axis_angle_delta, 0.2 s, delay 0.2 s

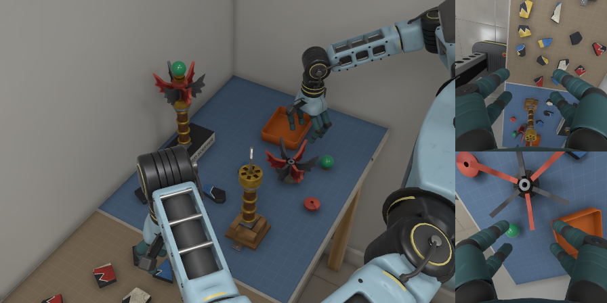R 443 -354 141, 0 1 -100, 95 -31 0, 55, tips 19 -36 131, 19 36 131, -19 35 131, -19 -36 131. L 403 329 371, 0 0 -100, 99 15 0, 56, tips 18 36 131, 19 -36 131, -19 -36 131, -19 36 131. Base. Camera 75 723 1107, 37 -63 -68, -87 -50 0

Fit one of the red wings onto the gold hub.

right position: 0.0 -0.6 -1.6; rotation: -0.05 -0.02 1.00 9.3; gripper: 5.6; thumb: 0.0 -0.1 0.0; index: 0.0 0.0 0.0; middle: 0.0 0.1 0.0; ring: 0.0 -0.1 0.0
left position: 0.0 0.0 0.0; rotation: -0.07 1.00 0.00 0.1; gripper: 5.6; thumb: 0.0 0.1 0.0; index: 0.0 -0.1 0.0; middle: 0.0 0.1 0.0; ring: 0.0 -0.1 0.0
base: 0.0 0.0 0.0
